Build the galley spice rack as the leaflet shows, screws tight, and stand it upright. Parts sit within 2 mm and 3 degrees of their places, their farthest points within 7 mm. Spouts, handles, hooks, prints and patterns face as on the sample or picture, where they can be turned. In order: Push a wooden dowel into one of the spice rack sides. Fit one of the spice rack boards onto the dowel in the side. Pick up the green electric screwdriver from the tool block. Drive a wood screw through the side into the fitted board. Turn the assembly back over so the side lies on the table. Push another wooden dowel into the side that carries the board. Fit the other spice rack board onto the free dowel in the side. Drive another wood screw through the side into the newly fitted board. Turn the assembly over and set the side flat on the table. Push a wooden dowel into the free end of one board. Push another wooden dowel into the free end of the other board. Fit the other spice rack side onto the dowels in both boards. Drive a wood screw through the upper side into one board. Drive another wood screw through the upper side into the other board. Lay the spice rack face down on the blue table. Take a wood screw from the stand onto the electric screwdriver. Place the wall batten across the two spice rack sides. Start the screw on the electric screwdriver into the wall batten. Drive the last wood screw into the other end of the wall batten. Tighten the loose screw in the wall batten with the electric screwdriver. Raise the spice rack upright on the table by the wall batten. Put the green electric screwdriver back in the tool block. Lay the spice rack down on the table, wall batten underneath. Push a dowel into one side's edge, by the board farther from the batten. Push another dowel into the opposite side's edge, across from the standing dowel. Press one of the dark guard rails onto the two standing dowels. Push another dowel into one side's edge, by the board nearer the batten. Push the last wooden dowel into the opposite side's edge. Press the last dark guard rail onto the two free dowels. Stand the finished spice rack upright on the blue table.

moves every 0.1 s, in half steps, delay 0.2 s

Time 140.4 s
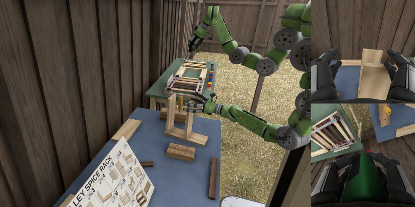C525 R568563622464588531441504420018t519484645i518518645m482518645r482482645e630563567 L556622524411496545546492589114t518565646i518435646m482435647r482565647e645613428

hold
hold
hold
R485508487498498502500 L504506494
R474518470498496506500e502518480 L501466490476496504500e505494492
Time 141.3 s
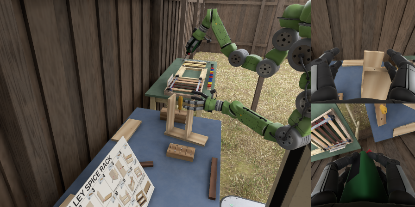C525 R563567617460587530442501418018t519484645i518518645m482518645r482482645e630567563 L555617523409499541541497591114t518565646i518435646m482435647r482565647e646612427

R453540389491488513500 L432478397500458506500
R453540387489488511500 L428482395500458506500
R457538385487488507500 L426484393502460504500
R461536383484488505500 L423486392502460504500
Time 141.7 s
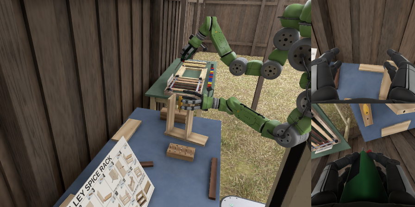C525 R553575596450584524448493415018t519484645i518518645m482518645r482482645e630579554 L543611505401496514514500599114t518565646i518435646m482435647r482565647e645611430

R467532380484488503500 L426486393500462504500
R471532378484486501500 L429486391500462504500
R477532377484486499500 L431484389502464504500
R481534377482488499500 L431484389502466504500
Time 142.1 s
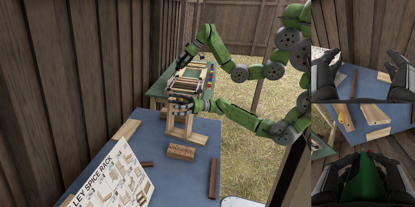C525 R544584572445583511456482412018t519484645i518518645m482518645r482482645e629586545 L527608483401493487487499599114t518565646i518435646m482435647r482565647e642611434

R491542378484488495500 L435482387502468502500
R499550384487488491500 L439482384500470500500
R512560389491490487500 L443480382502472500500
R522570396495490482500 L449478382502474500500
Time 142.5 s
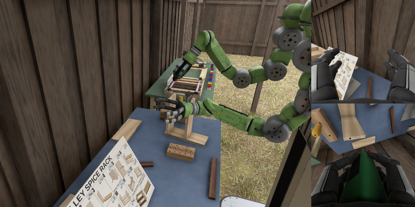C525 R539592546446584496463473411018t519484645i518518645m482518645r482482645e629590537 L512605459407491463463498593114t518565646i518435646m482435647r482565647e635611439

R529576404496492478500 L455476379502478500500
R533582409500492474500 L458474377502480498500
R535584413504494470500 L462474377502482498500
R536586419506494467500 L464474374502484498500
